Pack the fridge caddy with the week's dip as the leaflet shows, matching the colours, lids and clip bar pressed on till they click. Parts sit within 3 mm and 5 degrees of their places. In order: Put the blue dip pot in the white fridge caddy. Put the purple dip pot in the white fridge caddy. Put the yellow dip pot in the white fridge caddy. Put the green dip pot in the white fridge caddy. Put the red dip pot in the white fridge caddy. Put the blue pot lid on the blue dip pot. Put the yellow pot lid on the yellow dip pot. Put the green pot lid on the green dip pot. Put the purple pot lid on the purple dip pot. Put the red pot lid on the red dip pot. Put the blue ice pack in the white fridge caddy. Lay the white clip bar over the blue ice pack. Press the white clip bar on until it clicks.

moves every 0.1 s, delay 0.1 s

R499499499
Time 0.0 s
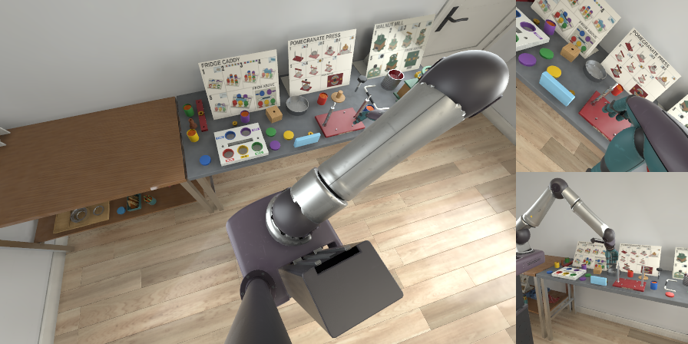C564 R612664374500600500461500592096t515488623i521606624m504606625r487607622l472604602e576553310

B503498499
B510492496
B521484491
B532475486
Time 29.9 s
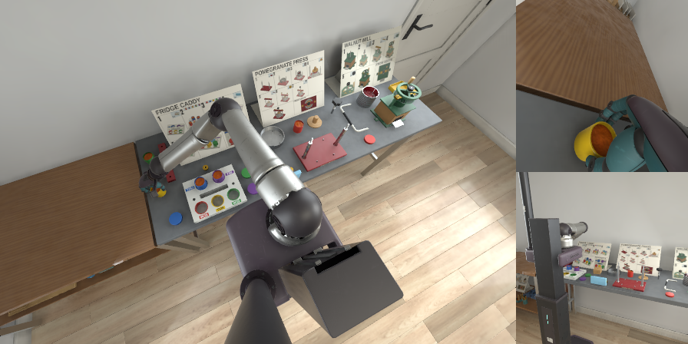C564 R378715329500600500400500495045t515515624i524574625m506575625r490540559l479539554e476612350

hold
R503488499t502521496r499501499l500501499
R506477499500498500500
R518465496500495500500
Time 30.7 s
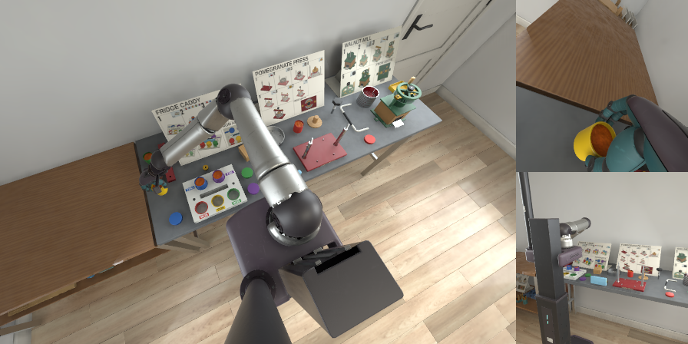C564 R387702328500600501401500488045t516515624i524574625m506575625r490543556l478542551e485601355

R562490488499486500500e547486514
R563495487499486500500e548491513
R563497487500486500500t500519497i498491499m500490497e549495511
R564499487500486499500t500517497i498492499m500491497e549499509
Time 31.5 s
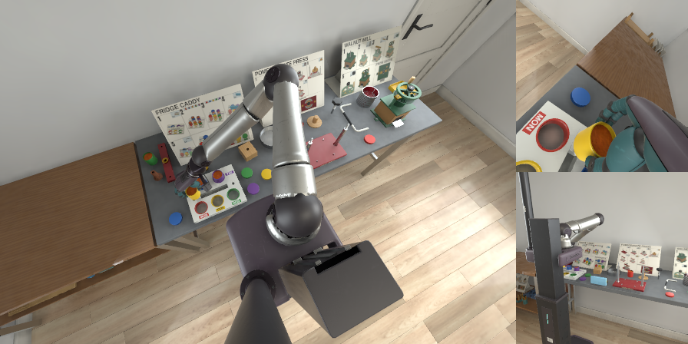C564 R429698320500600501410500457045t515514624i524574625m506575626r490543556l478542551e518594362

R558506488500490500500e553511498
R543512491
R525517494500496499500
R511514497
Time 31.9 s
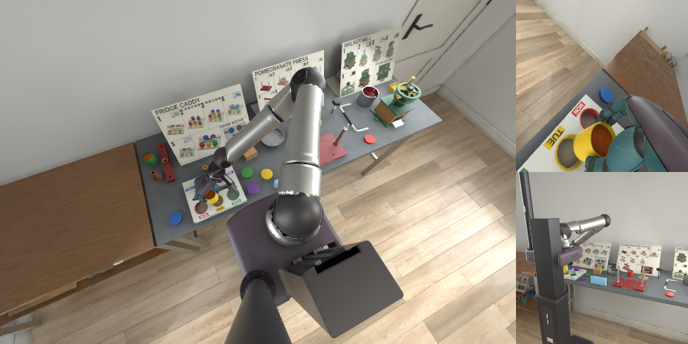C564 R448700316499600500415500447045t515514624i524574625m506575626r490543556l478542551e535596361

hold
hold
hold
R500505499
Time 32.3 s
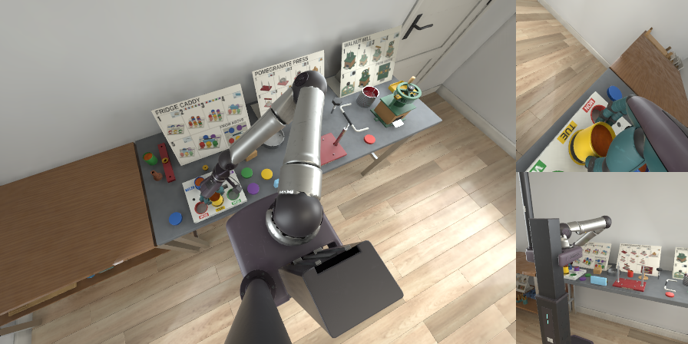C564 R451704315500600500416500446045t515514624i524574625m506575626r490543556l478542551e536599361

R499511500500500501500
R499517500
R500518500
R500517499
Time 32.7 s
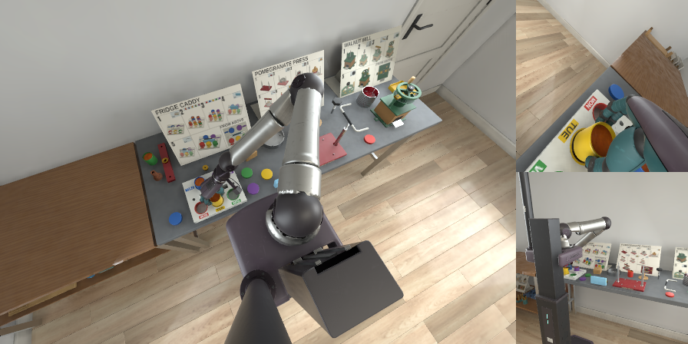C564 R450708315500600500416500446045t515514624i524574625m506575626r490543556l478542551e535601362

R500515499e498514502
R501510498e499511501
R501505499e502506501
Re501503500
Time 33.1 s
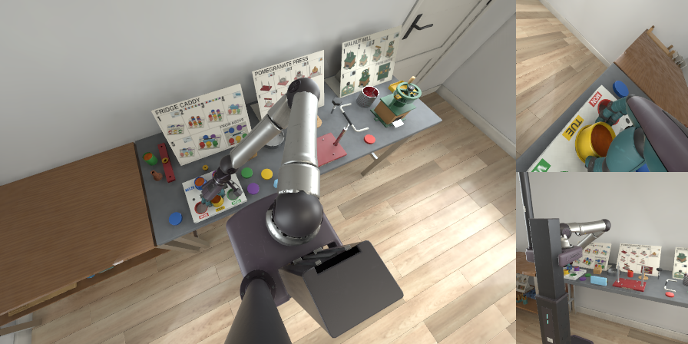C564 R450713315500600500416500446045t515514624i524574625m506575626r490543556l478542551e533605363

hold
hold
Rt500511499i499495500m500494499
R500498500t500504500i500498500m500498500
R501495500t500499500i500501500m500501500
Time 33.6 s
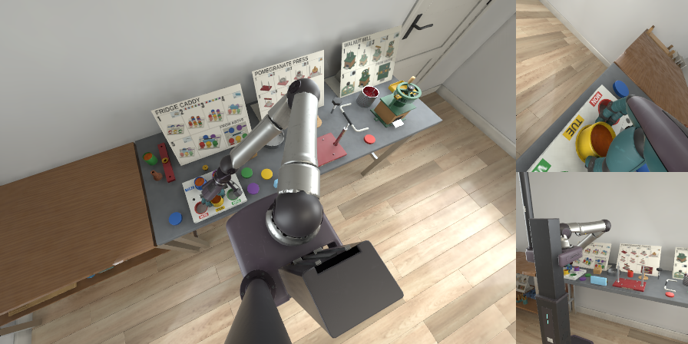C564 R450713315500600500416500446045t515514624i524574625m506575626r490543556l478542551e534606363

R499491500t500497500i500503500m500503500
R494480503500502500500t500495500i500505500m500505500
R485471509500504500500t500484499i500517499m500517499r500498504l500498503
R469472519500509500500t500485500i500518500m500517500r500499503l500499503
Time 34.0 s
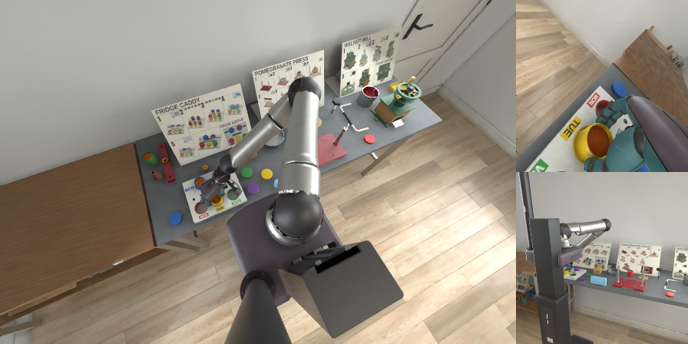C564 R449710316500600500416500446052t515511625i524578626m506579626r490543556l478542551e534604362

R455479527500513500500t500492500r500498507l501498506
R445487533500516500500i499504500m500504500r500499504l501500503
R441491536500518500500l500500503e458493500
R441494536500520500500r500500502l500500502e455492498
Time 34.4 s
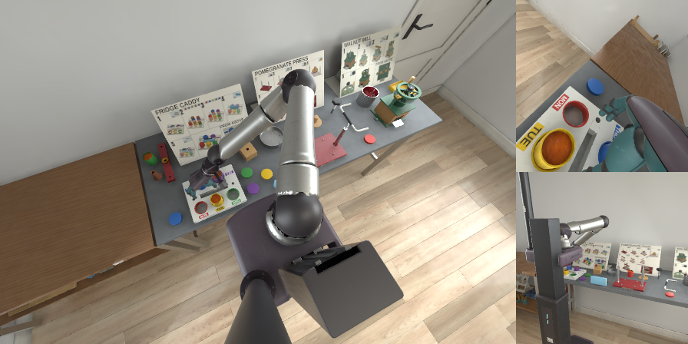C564 R436702324500600500409500458083t515497624i524595626m506595626r490541562l478540556e527598362

R441495536500521501500
R441496536501522501500r500500502
R441497537501523501500r500500502l501500501e449492490
R441498538501523501500
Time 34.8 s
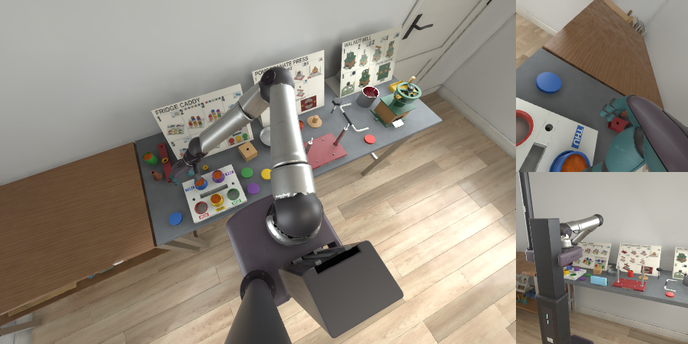C565 R416701337500600499402500481082t515498625i523595626m506595626r490541564l478540558e511595361

R441499538500523501500l500499501
R442500538501523500500l500499501
R442500537501523500500e455517486
R441500537501522500500
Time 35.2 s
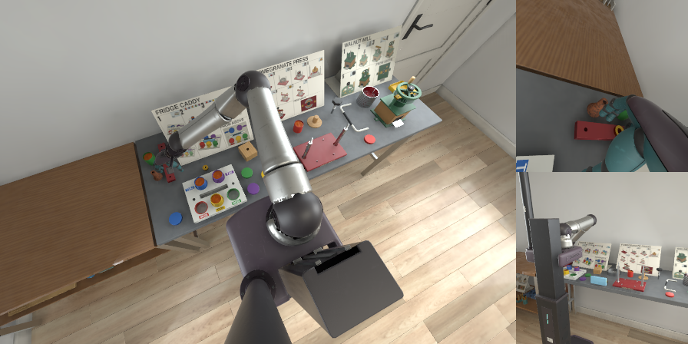C565 R395700350500600499400500508082t515498625i523595626m506595626r490541566l478539560e494596357

R441501537501520501500
R442502538501519501500
R444503536501517501500
R453505530501513500500
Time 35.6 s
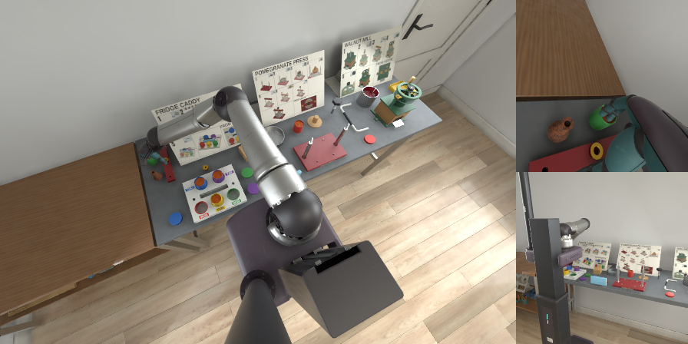C565 R374701363500600499405500533082t515498625i523595626m506595626r490541566l479539560e479605352

R466507523501509500500
R482506513501505500500
hold
R500500502
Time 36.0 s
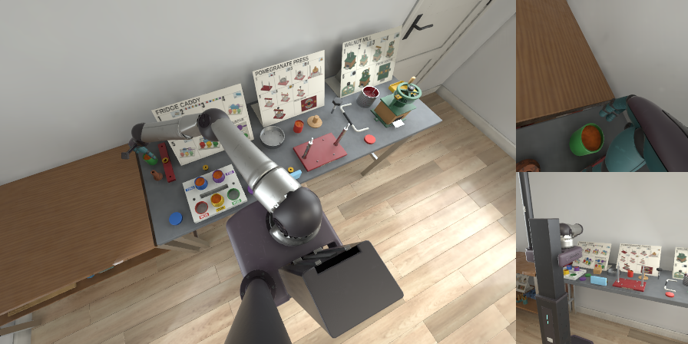C564 R361703372500600499411501545082t515498625i523595626m506595626r490541566l479539560e467616343

hold
hold
R498511501501500500500t500505500i500495500m500495500
R495523503t500511500i500489500m500489500
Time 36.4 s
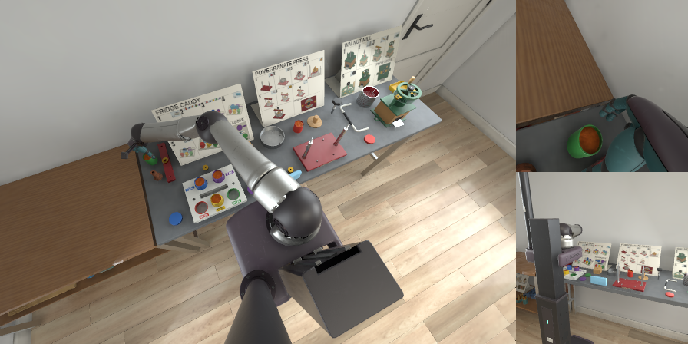C564 R360703373500600499411500545082t515498625i523595626m506595626r490541566l479539560e466617343

R496531502t500511500i500489500m500489500
R499530501t500511500i500489500m500488500
R501520500t500510500i500489500m500489500
Rt500509500i500496500m500494500
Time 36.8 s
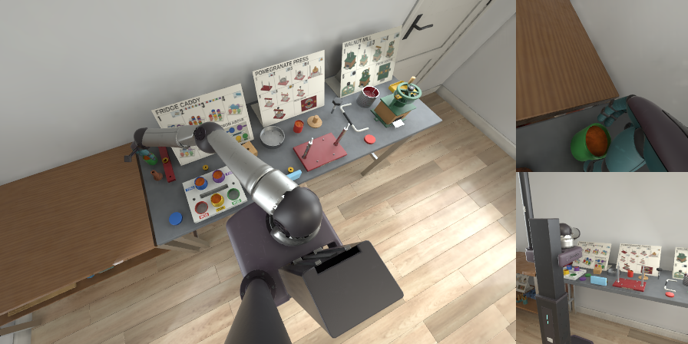C564 R358712374500600500411500545057t515510625i523582626m506583626r490541566l479539560e462626338

Rt500498500i500496500m500496500
Rt500505499i500496499m500497498r500500499l500500499
Rt501514498i499492499m500493498r500500497l501500497
Rt501522496i499491498m500491497
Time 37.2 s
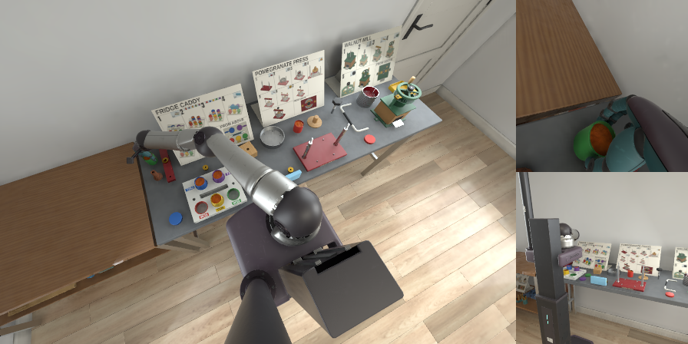C564 R358715374500600500411500545048t515513625i524577626m506577626r490541566l479539560e461628337

Rr500500497l501501497
Rt502522496i499488498m500489498r500500497l501500497
Rl500500498
Rr500500497l500500498
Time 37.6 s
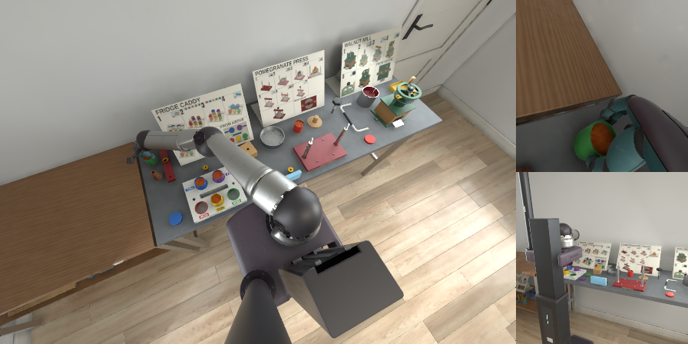C564 R358715374500600500411500545045t515515624i524575625m507575625r490541561l479539555e462628337

Rl500500498
Rt502521496i499489498r500501497l500501498
hold
Rt502519497i499490499m499490498l500501499
Rr499501498l500501499
